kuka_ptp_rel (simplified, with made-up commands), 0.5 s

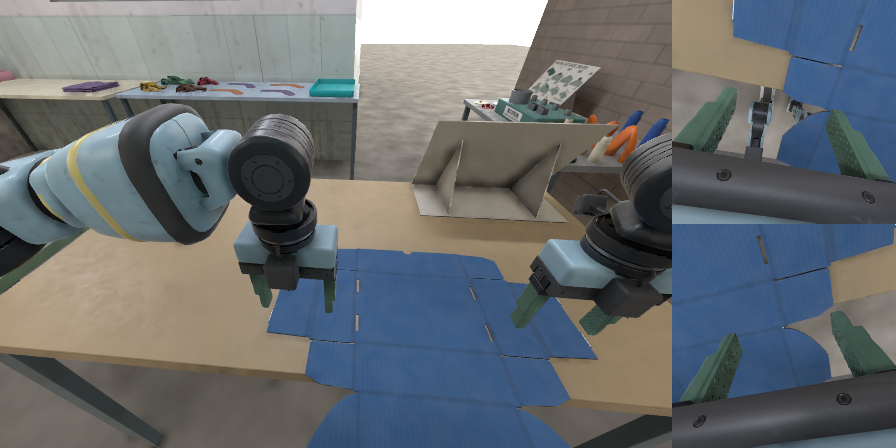R joints 133 60 -90 121 101 -96 63, 433 -269 961, 0 1 -100, -1 -100 -1, 80. L joints 126 28 -82 112 99 -98 84, 434 80 965, 0 0 -100, -2 -100 0, 80. Torso joints 358. Base. Head 5 38. Camera 217 6 1272, 79 7 -61, 9 -100 0

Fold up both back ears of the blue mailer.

R: PTP_REL {A1 0.02, A2 -0.04, A3 0.01, A4 0.03, A5 0.02, A6 -0.02, A7 0.08}
L: PTP_REL {A1 0.00, A2 0.07, A3 0.02, A4 0.07, A5 0.01, A6 0.01, A7 0.00}
SET_base({forward -5.3, left -30.4, turn_left 0.00})
